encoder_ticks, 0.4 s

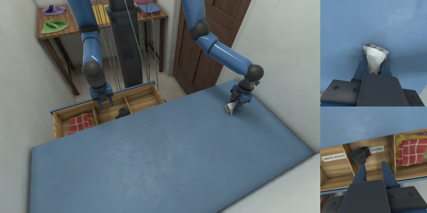R joints 7 -22 118 0 -95 -7, 294 -243 806, 0 0 -100, 0 -100 0, 40. L joints 20 23 61 1 -83 -115, 548 384 778, 4 -1 -100, -100 8 -4, 31. Torso joints 723. Base. Camera 850 -210 1444, -55 27 -79, 41 91 2
2129,1794,3386,2046,963,1967,40,2278,2314,2743,2060,1107,740,31,723,0,0,2048

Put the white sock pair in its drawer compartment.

2129,1795,3385,2046,962,1968,40,2278,2314,2742,2060,1108,740,26,723,0,0,2048
